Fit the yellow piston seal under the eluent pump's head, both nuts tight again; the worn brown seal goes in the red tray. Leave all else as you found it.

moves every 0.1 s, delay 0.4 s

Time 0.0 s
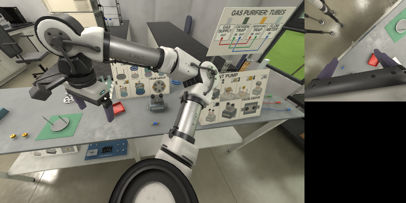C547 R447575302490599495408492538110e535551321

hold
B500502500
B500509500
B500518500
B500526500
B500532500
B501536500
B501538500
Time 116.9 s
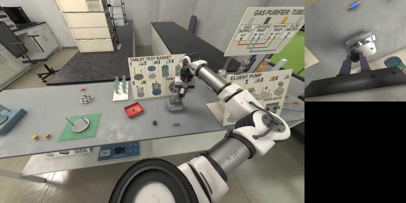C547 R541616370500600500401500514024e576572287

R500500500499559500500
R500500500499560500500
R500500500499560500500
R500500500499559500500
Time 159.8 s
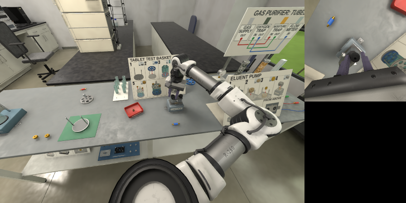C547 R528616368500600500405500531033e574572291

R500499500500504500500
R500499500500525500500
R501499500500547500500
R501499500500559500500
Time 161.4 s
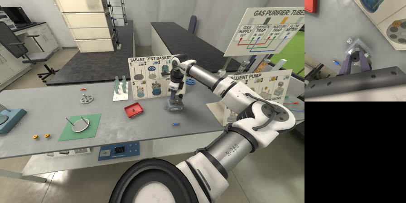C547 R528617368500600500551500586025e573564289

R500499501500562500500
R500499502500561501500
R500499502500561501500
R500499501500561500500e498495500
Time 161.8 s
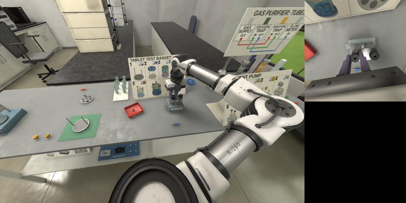C547 R528617368500600500599500515024e573559289

R500499501500562500500e499498500
R500499501500562500500
R501499501500561500500e500500500
R501499501500561500500e501503500
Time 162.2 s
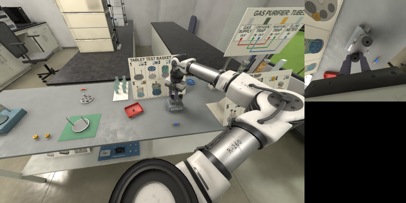C547 R528617368500600500574500432024e571553288

R501499501500558500500
R500499501500537500500
R500499501500514500500
hold
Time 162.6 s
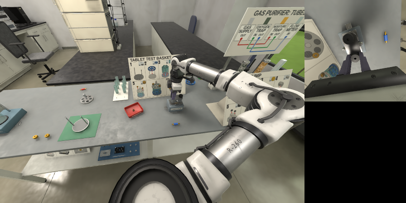C547 R528617368500600500494500400024e571552288

hold
R501499501500500500510
R501499501500500500508
hold
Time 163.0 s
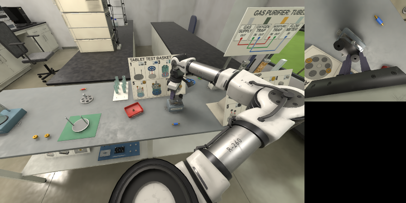C547 R528617368500600500451500413024e570550288

hold
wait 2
R499500500500495500500
R500500500500475500500
R500500499500453500500
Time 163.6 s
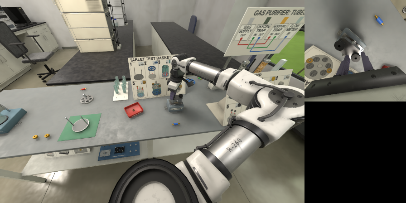C547 R528616368500600500451500413033e570550288

R500500499500441500500
R500500500500439500500
R500500500500439500500
R500501500500439500500
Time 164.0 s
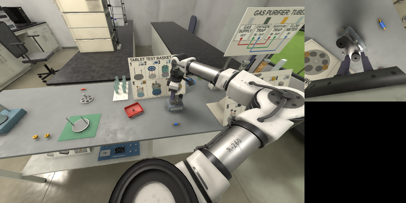C547 R528616368500600500473500404032e570551288

R500500500500438500500e504516502
R500500500500438500500
R500500500500439500500
R500501500500439500500
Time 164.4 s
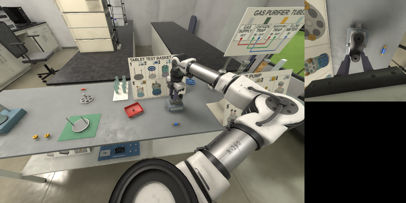C547 R528616368500600500557500418032e572556289

R500500500500439500500
R500500500501439500500
R500500500500439500500
R501500500500439500500
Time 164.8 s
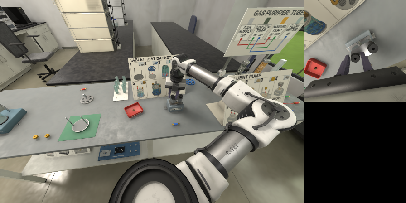C547 R528617368500600500600500493032e573563289

R500500500500438500500
R500500500500438500500
R500500500500439500500e500512503
R500501500500439500500
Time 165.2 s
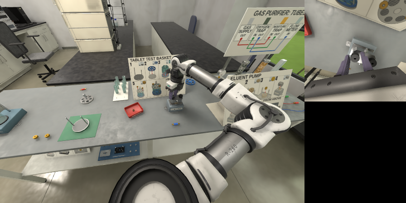C547 R528617368500600500568500573032e574566290

R500501500500439500500
R500500500500439500500
R500500500500439500500
R500500500500438500500
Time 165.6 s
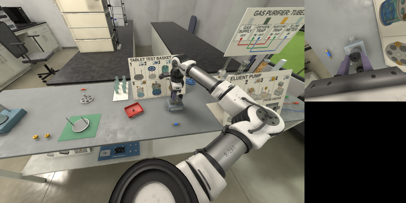C547 R528616368500600500486500599032e574570291

R500500500500438500500
R500500500500443500467
R500500500500464500500
R500500500500486500500
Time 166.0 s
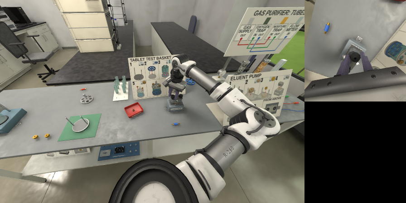C547 R528617368500600500414500552032e574573291

hold
hold
R501500500500500500500
R500500500500504500500
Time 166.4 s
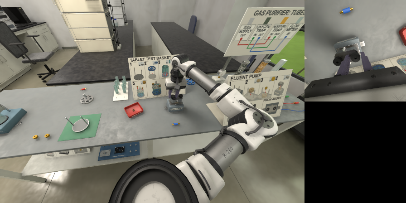C547 R528617368500600500401500488032e574574291

R500500500500525500500e500484497
R500500500500547500500
R501500500500559500500
R501500500500561500500
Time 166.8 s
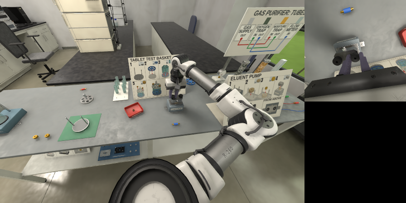C547 R528617368500600500401500488025e574574291

R500500500500561500500
R500500500500561500500
R500500500500562500500
R500500500499562500500
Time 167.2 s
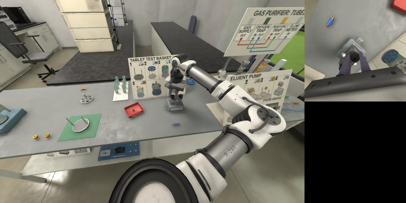C547 R528617368500600500415500552025e574569290

R500500501499561500500
R500500501500561500500
R500500501500562500500
R500500501500562500500e499494499
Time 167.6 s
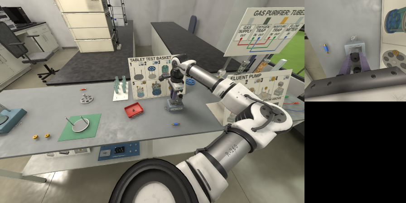C547 R528617368500600500487500599025e574566290

R500500501500561500500
R500500501500561501500
R500500501500561501500
R500500501500562500500
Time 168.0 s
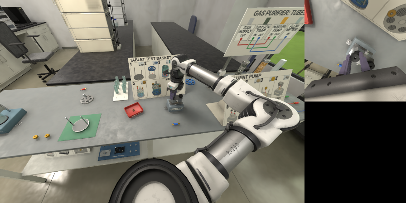C547 R528617368500600500569500572025e573561289

R500499502500562500500
R500499502500561500500
R500499501500561500500e497490499
R500499501500562500500
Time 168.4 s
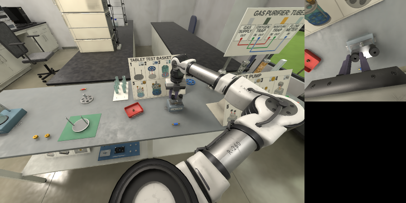C547 R528617368500600500600500492025e572557289

R500499501500562500500e501503500
R500499501500561500500
R500499501500561500500e498495500
R500499501500557500500
